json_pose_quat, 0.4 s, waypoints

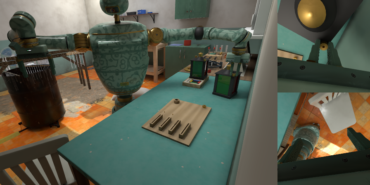R 403 -395 293, 0 0 -100, 0 -100 0, 110. L 372 647 167, 0 0 -100, 64 76 0, 19. Base. Camera 1161 -57 477, -90 14 -41, 17 98 -6
{"right": {"position": [0.403, -0.395, 0.293], "rotation": [0.000, -1.000, 0.000, 0.001], "gripper": 0.110}, "left": {"position": [0.372, 0.647, 0.167], "rotation": [0.001, -0.343, -0.939, 0.002], "gripper": 0.019}, "base": [0.000, 0.000, 0.000]}

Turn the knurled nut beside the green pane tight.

{"left": {"position": [0.373, 0.647, 0.166], "rotation": [-0.002, -0.603, -0.797, 0.000], "gripper": 0.000}}
